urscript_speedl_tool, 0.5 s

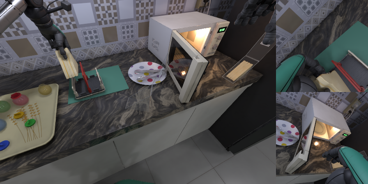R 261 89 286, 0 100 0, 15 0 99, 96, tips 15 -12 123, 21 106 124, 4 106 125, -13 107 122, -28 104 102. L -339 268 498, 11 94 -33, 26 -35 -90, 21, tips 15 -29 124, 23 -65 125, 7 -66 125, -10 -42 57, -22 -41 52. Base. Head 8 43. Camera 485, -1 72 69, 100 1 0

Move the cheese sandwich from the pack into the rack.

speedl(in_tool([0.000, 0.000, 0.000, 0.00, 0.00, 0.00]), a=5) # right
rq_move(0) # right
set_thumb([0.000, 0.000, 0.000]) # right
set_index([0.000, 0.000, 0.000]) # right
set_middle([0.000, 0.000, 0.000]) # right
set_ring([0.000, 0.000, 0.000]) # right
set_little([0.000, 0.000, 0.000]) # right
speedl(in_tool([-0.004, -0.024, 0.047, 0.01, 0.09, -0.24]), a=5) # left
rq_move(239) # left
set_thumb([0.000, 0.000, 0.000]) # left
set_index([0.000, 0.000, 0.000]) # left
set_middle([0.000, 0.000, 0.000]) # left
set_ring([0.000, 0.000, 0.000]) # left
set_little([0.000, 0.000, 0.000]) # left
set_base([0.000, 0.000, 0.000])
set_head([0.00, 0.00])
